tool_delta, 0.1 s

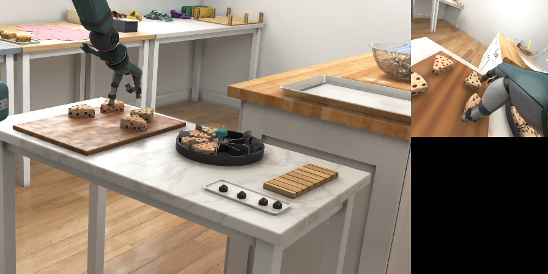R -198 435 1717, -9 98 18, 67 -7 74, 59, tips 15 -4 125, 15 97 125, 7 43 75. Base. Camera 534, 2 30 95, 100 -8 0

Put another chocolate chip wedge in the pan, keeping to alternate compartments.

R559480507501513505499t500501500i500500500m500500500 B500500500
